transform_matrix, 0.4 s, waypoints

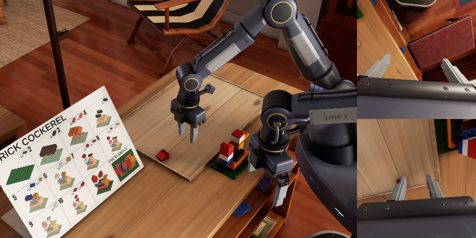R 474 -351 112, 0 0 -100, -35 93 0, 42. L 444 41 268, 0 0 -100, 0 100 0, 110. Base. Camera 929 653 1084, -30 -71 -64, -92 38 1
right matrix: -0.935 -0.355 -0.002 0.474 -0.355 0.935 0.004 -0.351 0.001 0.005 -1.000 0.112; gripper: 0.042
left matrix: -1.000 0.000 -0.001 0.444 0.000 1.000 0.001 0.041 0.001 0.001 -1.000 0.268; gripper: 0.110
base: 0.000 0.000 0.000

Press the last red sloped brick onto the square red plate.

right matrix: -0.963 -0.269 0.004 0.548 -0.269 0.963 0.001 -0.383 -0.004 0.000 -1.000 0.054
